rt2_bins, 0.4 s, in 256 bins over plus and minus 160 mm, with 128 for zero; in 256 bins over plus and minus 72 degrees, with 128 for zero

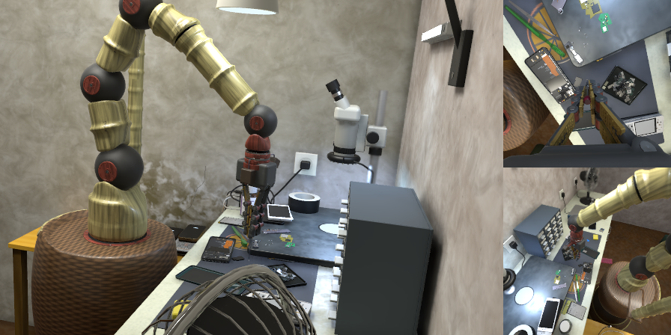R 412 4 93, -1 0 -100, 95 -30 -1, 8. Camera 698 -1161 519, -24 95 -22, 96 26 8

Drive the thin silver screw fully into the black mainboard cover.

0 128 128 133 128 128 128 255
